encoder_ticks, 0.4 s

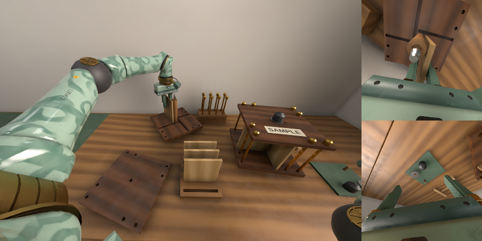R joints 88 -17 44 76 87 133 95, 697 -323 903, 34 -1 -94, 1 100 -1, 110. L joints 127 46 -119 56 -103 103 -141, 643 443 891, 0 0 -100, -91 42 0, 22. Torso joints 169. Base. Head 36 37. Camera 218 51 1214, 65 47 -60, 58 -81 0
3045,1856,2545,2911,3032,3565,3126,110,3490,2567,694,2688,876,3225,448,22,169,0,0,2048,2453,2467

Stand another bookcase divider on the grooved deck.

3044,1856,2545,2910,3033,3564,3126,110,3577,2523,659,2618,862,3345,354,22,169,0,0,2048,2453,2467
